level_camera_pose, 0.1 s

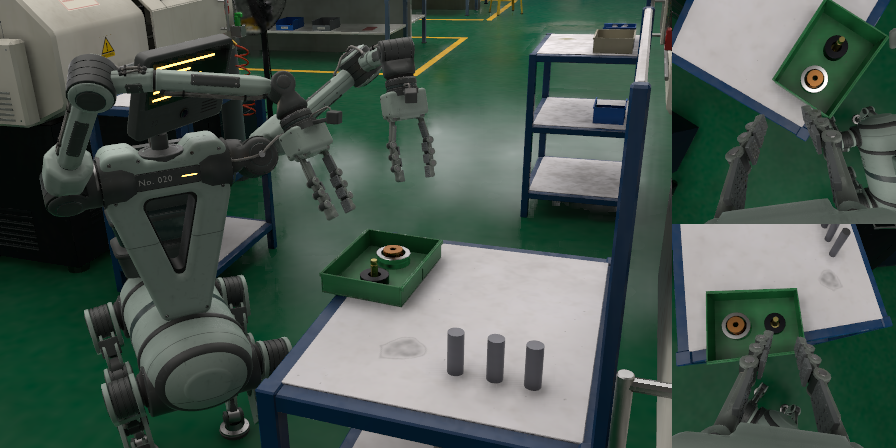R -20 508 1287, 40 83 -38, -69 -1 -73, 34. L 137 497 1435, 12 94 -33, -94 0 -34, 54. Camera 659, -2 39 92, 100 5 0
R495627572540583462431499427034 L534624609512594467406500466054

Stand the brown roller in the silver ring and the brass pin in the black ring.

done
